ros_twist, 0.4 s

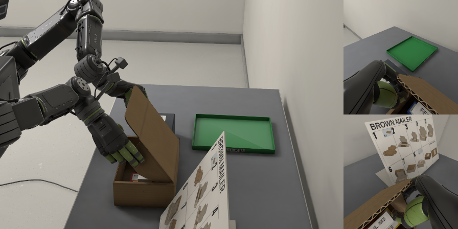R 500 -166 996, 47 30 -83, 47 -88 -5, 28, tips 16 27 124, 23 73 124, 6 66 125, -10 40 65, -21 40 58. L 502 53 994, 47 -30 -83, -47 -88 5, 0, tips 17 -37 124, 25 -54 127, 6 -50 126, -10 -43 56, -22 -42 51. Base. Camera 680 -1327 1723, -6 89 -46, 100 8 1

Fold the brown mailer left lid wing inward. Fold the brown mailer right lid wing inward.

right_twist: {linear: {x: -0.092, y: -0.019, z: 0.126}, angular: {x: -0.08, y: 0.15, z: 0.20}}
right_gripper: {position: 0.084}
right_thumb: {thumb_x: 0.001, thumb_y: -0.060, thumb_z: 0.001}
right_index: {index_x: 0.000, index_y: 0.060, index_z: 0.001}
right_middle: {middle_x: 0.000, middle_y: 0.063, middle_z: 0.000}
right_ring: {ring_x: 0.000, ring_y: 0.000, ring_z: 0.003}
right_little: {little_x: 0.000, little_y: -0.002, little_z: 0.003}
left_twist: {linear: {x: 0.000, y: 0.000, z: 0.000}, angular: {x: 0.00, y: 0.00, z: 0.00}}
left_gripper: {position: 0.000}
left_thumb: {thumb_x: 0.000, thumb_y: 0.000, thumb_z: 0.000}
left_index: {index_x: 0.001, index_y: -0.002, index_z: 0.001}
left_middle: {middle_x: 0.000, middle_y: 0.012, middle_z: -0.008}
left_ring: {ring_x: 0.000, ring_y: 0.000, ring_z: 0.000}
left_little: {little_x: 0.000, little_y: 0.000, little_z: 0.000}
cmd_vel: {linear: {x: 0.000, y: 0.000}, angular: {z: 0.000}}
